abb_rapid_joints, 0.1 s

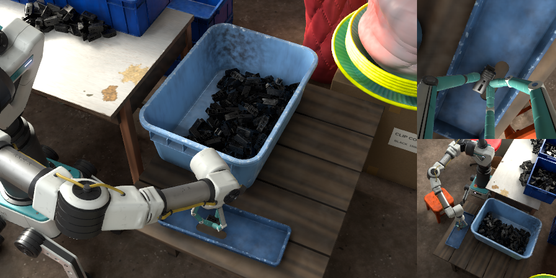R joints 109 12 -114 70 -84 62 -31, 666 53 32, 0 7 -100, -4 -100 -7, 15, tips 0 -19 198, 4 11 195, -4 11 195. Torso joints 92. Camera 996 -649 1329, -28 58 -76, 91 41 -2
MoveAbsJ [108.6,12.5,-113.8,70.0,-83.6,62.1,-31.2], vmax, fine, tool0;
g_MoveTo 15.0;
Set_thumb [0.0,-19.3,198.3];
Set_index [3.7,10.6,195.2];
Set_middle [-3.5,10.6,195.2];
Set_torso [91.6];

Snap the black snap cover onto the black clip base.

MoveAbsJ [107.7,12.2,-114.0,69.2,-83.9,61.6,-31.4], vmax, fine, tool0;
g_MoveTo 44.8;
Set_thumb [0.0,20.0,181.0];
Set_index [-28.2,-16.7,173.7];
Set_middle [28.1,-16.7,173.8];
